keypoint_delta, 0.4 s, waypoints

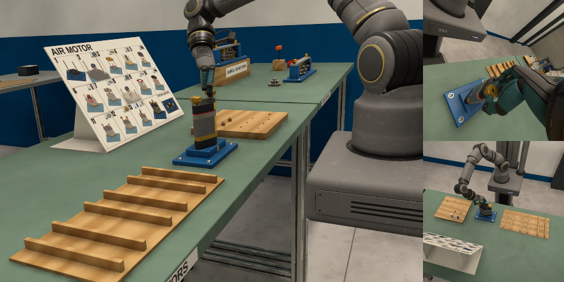R -14 174 939, 0 100 1, 1 1 -100, 12, tips 14 21 90, 15 54 91, 5 36 62. Base. Camera 306, -2 29 96, 100 5 0

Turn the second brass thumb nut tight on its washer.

R500499502518501480484500520t501510497i501490496m501500495
